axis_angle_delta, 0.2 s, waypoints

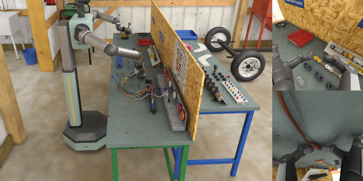R 580 -176 3, 8 46 -89, -94 34 9, 17, tips 0 -19 128, 23 101 131, 0 16 131, -23 102 129. L 562 516 227, 73 50 -47, 57 -82 1, 25, tips 0 23 129, 23 -102 129, 0 -20 131, -23 -103 129. Base. Camera 420 -2284 1057, 5 87 -49, 100 -6 0

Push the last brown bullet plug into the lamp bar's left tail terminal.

right position: -0.4 0.0 -0.3; rotation: 0.12 0.84 0.53 0.4; gripper: 1.6; thumb: 0.0 -0.2 0.1; index: 0.0 0.2 -0.2; middle: 0.0 -0.1 0.0; ring: 0.0 0.0 0.0
left position: 0.0 0.0 0.0; rotation: 0.99 0.09 -0.11 0.1; gripper: 2.5; thumb: 0.0 0.0 0.0; index: 0.0 0.0 0.0; middle: 0.0 0.0 0.0; ring: 0.0 0.0 0.0
base: 0.0 0.0 0.0
